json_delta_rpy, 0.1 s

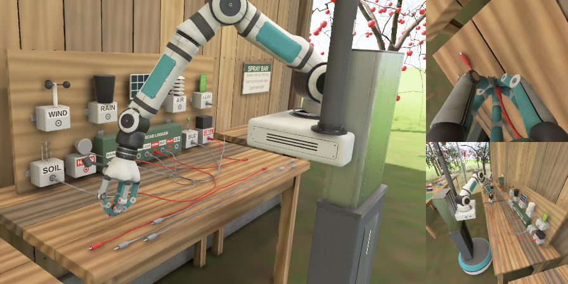R 410 493 57, -1 31 -95, 3 -95 -31, 7, tips 0 -13 142, 11 -3 146, 7 8 143, -7 8 142, -10 -3 146. Base. Camera -370 1099 514, 58 -78 -25, -79 -60 6

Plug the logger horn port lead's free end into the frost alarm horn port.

{"arm": {"position": {"x": 5.9, "y": -3.2, "z": 11.0}, "rotation": {"roll": 0.7, "pitch": -0.7, "yaw": -1.5}, "grip": 0.09}}
